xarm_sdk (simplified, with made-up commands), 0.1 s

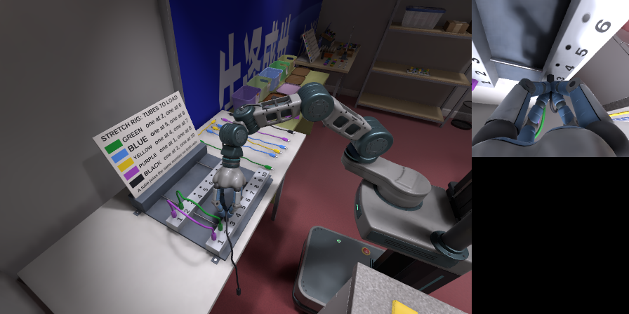R 590 327 890, -13 48 -87, -84 40 35, 5, tips 0 -9 157, 11 0 158, 0 14 158, -13 0 159. Base. Camera 384 711 1515, 31 -69 -66, -91 -42 1
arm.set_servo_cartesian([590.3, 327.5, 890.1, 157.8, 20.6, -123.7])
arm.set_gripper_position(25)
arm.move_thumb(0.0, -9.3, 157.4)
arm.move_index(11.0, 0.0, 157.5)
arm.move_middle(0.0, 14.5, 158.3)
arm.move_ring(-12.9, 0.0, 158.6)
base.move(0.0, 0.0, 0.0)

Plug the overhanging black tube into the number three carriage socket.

arm.set_servo_cartesian([590.4, 326.9, 892.7, 157.8, 20.7, -123.7])
arm.set_gripper_position(0)
arm.move_thumb(0.0, -5.2, 155.1)
arm.move_index(4.0, 0.0, 154.1)
arm.move_middle(0.0, 5.5, 153.8)
arm.move_ring(-1.9, 0.0, 153.5)
